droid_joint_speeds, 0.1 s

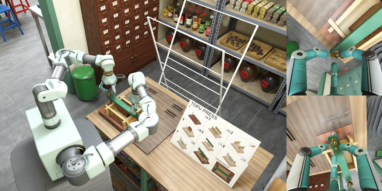R joints 95 -2 -85 75 -126 117 72, 494 95 167, 0 0 -100, -84 54 0, 34, tips 0 -26 147, 21 12 146, -22 12 147. L joints 99 64 -92 114 -122 114 -75, 431 339 153, 0 0 -100, 4 -100 0, 34, tips 0 25 133, 22 -12 133, -21 -12 133. Torso joints 350. Base. Camera 17 -775 1243, 37 62 -69, 86 -51 1

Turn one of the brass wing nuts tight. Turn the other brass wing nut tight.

[0.08, -0.02, -0.14, -0.08, 0.19, -0.15, -1.94, 0.82, 0.000, 0.000, 0.000, -0.040, -0.015, -0.023, 0.040, -0.020, -0.020, -0.18, -0.02, 0.27, 0.01, -0.13, 0.19, 1.89, 0.82, 0.000, -0.029, -0.020, -0.055, 0.035, -0.020, 0.043, 0.019, -0.018, 0.000, 0.000, 0.000, 0.00]
